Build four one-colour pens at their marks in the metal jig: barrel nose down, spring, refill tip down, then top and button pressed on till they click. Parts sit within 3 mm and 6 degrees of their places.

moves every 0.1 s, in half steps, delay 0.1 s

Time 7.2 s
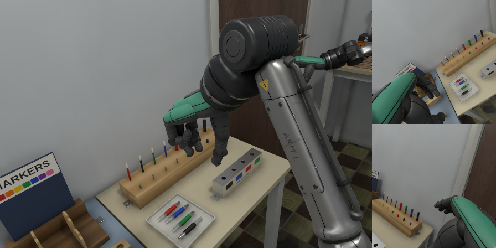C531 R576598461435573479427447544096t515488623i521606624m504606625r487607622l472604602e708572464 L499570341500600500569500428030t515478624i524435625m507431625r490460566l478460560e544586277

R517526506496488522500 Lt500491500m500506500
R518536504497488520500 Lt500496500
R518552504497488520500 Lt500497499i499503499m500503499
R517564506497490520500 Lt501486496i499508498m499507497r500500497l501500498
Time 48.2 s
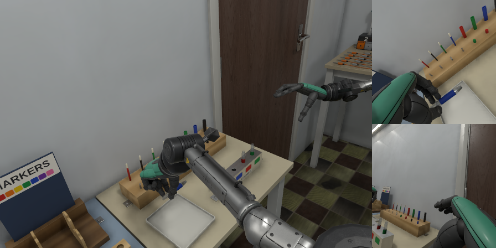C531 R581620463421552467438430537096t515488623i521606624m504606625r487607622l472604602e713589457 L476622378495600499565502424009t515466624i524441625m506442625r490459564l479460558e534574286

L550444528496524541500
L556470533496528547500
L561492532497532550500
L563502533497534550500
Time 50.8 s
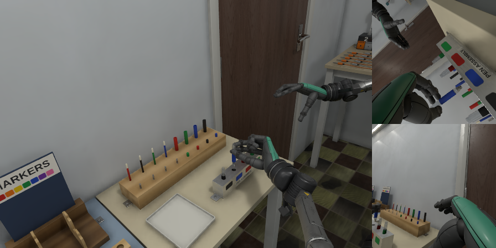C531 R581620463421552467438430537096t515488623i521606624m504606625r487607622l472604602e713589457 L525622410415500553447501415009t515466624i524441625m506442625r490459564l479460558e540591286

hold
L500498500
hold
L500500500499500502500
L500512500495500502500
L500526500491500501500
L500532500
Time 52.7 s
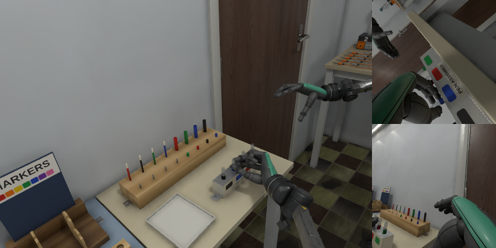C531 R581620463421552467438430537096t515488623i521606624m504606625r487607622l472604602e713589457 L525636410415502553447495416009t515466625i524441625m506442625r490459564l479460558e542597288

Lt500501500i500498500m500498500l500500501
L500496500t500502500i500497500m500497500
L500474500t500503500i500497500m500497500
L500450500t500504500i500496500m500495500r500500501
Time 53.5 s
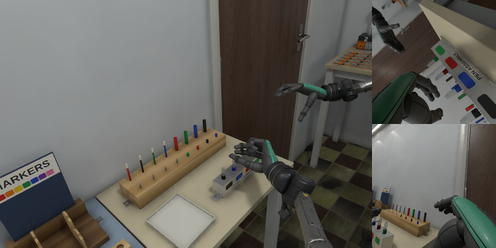C531 R582620463421552467438430537096t515488623i521606624m504606625r487607622l472604602e713589457 L525625410415502553447495416021t515471625i524435625m506435625r490459565l479460559e540592286

Le496492501
hold
hold
hold
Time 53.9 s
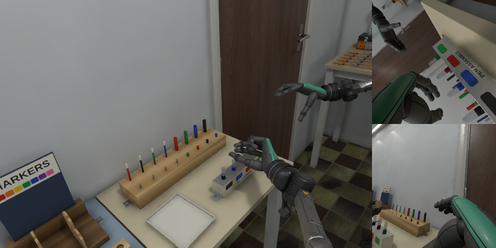C531 R581620463421552467438430537096t515488623i521606624m504606625r487607622l472604602e713589457 L525624410415502553447495416021t515471625i524435625m506435625r490459566l479460559e539590286

Lt500504501i499494502m500503498
Lt500517502i498480503m499515486
Lt500530501i497468501m499521468
Lt501534497i494468496m500516457
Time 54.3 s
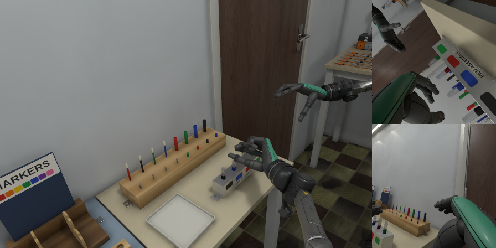C531 R581620463421552467438430537096t515488623i521606624m504606625r487607622l472604602e713589457 L525624410415502553447495416039t514487627i522415629m505451609r490459566l479460559e539590286

Lt501525496i494479495
Li495491497
Lm500500495
Lm500499496
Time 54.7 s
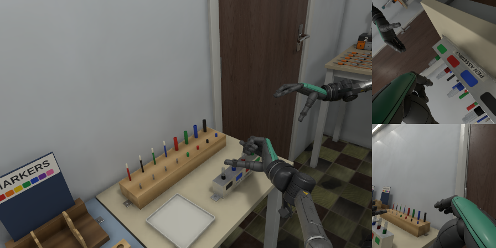C531 R581620463421552467438430537096t515488623i521606624m504606625r487607622l472604602e713589457 L525624410415502553447495416070t515512623i516396624m506457578r490459566l479460559e539590286

hold
L498498499501500498500t500493501i500503501
L492490499502496494500t500487501i500508501
L482480498504492489500t500486500i500511501
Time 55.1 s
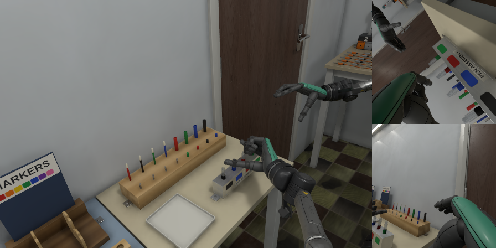C531 R581620463421552467438430537096t515488623i521606624m504606625r487607622l472604602e713589457 L525624410415502553447496415067t516508624i515397625m506456575r490459566l479460559e539590286

L469482498507486481500t500488496i500512499
L461488497509480474500t500489489i500512491
L453494496511476468500t500488484i500514484
L448498497510476465500t500491487i500511485
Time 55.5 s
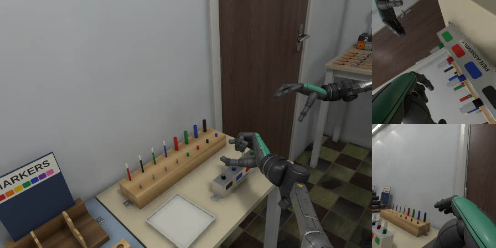C531 R581620463421552467438430537096t515488623i521606624m504606625r487607622l472604602e713589457 L516621409410516541460511409036t516488614i515418616m506456575r490459566l479460559e539589287

L444502495510474465500t501489492i501510491
L444504495510474465500t501490497i502510497
L445506493512474466500t501489499i501510499
L444504495512474466500t501492500i501511500
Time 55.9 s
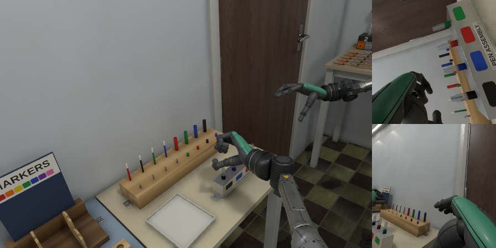C531 R581620463421552467438430537096t515488623i521606624m504606625r487607622l472604602e713589457 L506623407410534528479525405020t517477607i517429608m506456575r490459566l479460559e538590288

L443506495510474465500i500505500
L443504495510474465500t500497500i500504500
L443504495510474465500t499504499m500500499
L443506495511474463500i500503499m500500498r500500499l500500499
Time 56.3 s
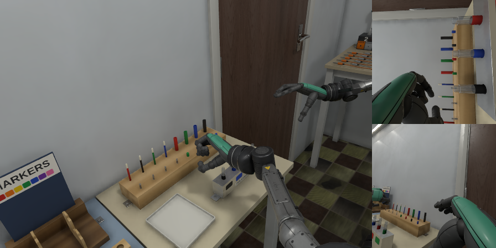C531 R581620463421552467438430537096t515488623i521606624m504606625r487607622l472604602e713589457 L492626405419557514509535407010t517471606i518437608m506456574r490459566l479460559e537591292

L441504494512474466500t500499500i500501500m500501500r500500501l500501500
L443504493512474466500m500500501e489496519
L441506492510474465500
L441506494510474465500t501500500i500501500
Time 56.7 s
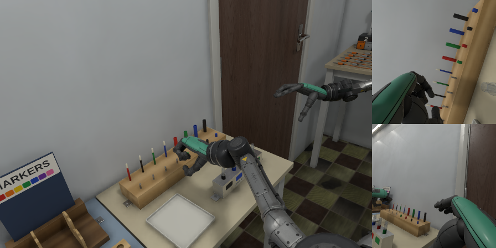C531 R581620463421552467438430537096t515488623i521606624m504606625r487607622l472604602e713589457 L482627404432573506533537413009t517471607i518437608m506457574r490459566l478461559e535591295

L441506494511474463500t500500499i500502499m500500499r500500498l501499499
L441506492513474464500i500501500m500500501r499500500l501500500
L441506492512474466500t500499500i500501500m500500499r500500499
L439506491510474465500i500501500m500500499r500500499l500500499
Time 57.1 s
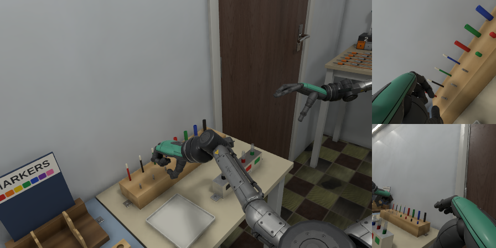C531 R581620463421552467438430537096t515488623i521606624m504606625r487607622l472604602e713589457 L470630402454589502558532425008t517471606i518438608m506457574r490460566l479461559e533591301

L439510491510474465500m500500498r500500498
L439512491509474467500m500500501r500500501l500500501
L445518493509476469500t500498500i500499500
L453522494509480474500
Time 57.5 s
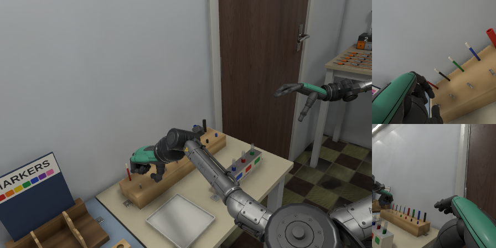C531 R581620463421552467438430537096t515488623i521606624m504606625r487607622l472604602e713589457 L457633400477597502578520440007t517470606i518439608m506457573r490460565l479461559e531592310

L466528494507484479500t500499500
L476532496505488487500
L486530497502494494500
L494522498
